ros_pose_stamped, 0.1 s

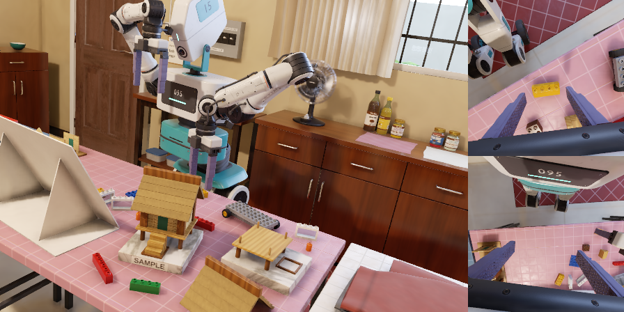R 304 15 1118, 0 0 -100, 0 100 0, 128. L 282 298 852, -1 0 -100, 17 99 0, 84. Base. Camera 1203 1174 1371, -74 -60 -31, -66 74 13
right_pose: {position: {x: 0.3043, y: 0.0151, z: 1.1180}, orientation: {x: 0.000, y: 1.000, z: 0.000, w: 0.000}}
right_gripper: {position: 0.1280}
left_pose: {position: {x: 0.2823, y: 0.2976, z: 0.8523}, orientation: {x: -0.083, y: -0.997, z: -0.001, w: 0.004}}
left_gripper: {position: 0.0838}
base: {forward: 0.0000, left: 0.0000, turn_left: 0.000}

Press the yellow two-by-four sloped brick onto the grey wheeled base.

right_pose: {position: {x: 0.3043, y: 0.0150, z: 1.1180}, orientation: {x: 0.000, y: 1.000, z: 0.000, w: 0.000}}
left_pose: {position: {x: 0.2825, y: 0.2976, z: 0.8529}, orientation: {x: -0.083, y: -0.997, z: 0.000, w: 0.002}}
